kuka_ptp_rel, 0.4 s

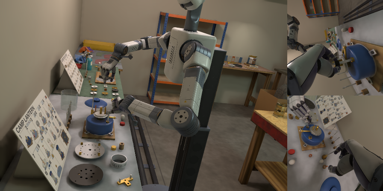R joints 49 72 -65 126 66 -49 10, 443 -217 1063, 0 0 -100, 71 70 0, 27, tips 15 18 124, 15 77 126, 6 44 74, -10 40 66, -22 39 60. L joints 17 47 -54 114 82 -28 -112, 430 47 967, 70 -43 -57, 50 86 -3, 7, tips 16 -31 124, 16 -61 125, 7 -45 63, -10 -43 56, -22 -41 51. Torso joints 862. Base. Camera 513 1325 1538, -19 -92 -33, -98 14 15

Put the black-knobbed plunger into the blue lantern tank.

R: GRIP(27.6)
L: PTP_REL {A1 -1.88, A2 -2.43, A3 -0.78, A4 -5.91, A5 6.00, A6 1.53, A7 -10.15}
L: GRIP(0.0)
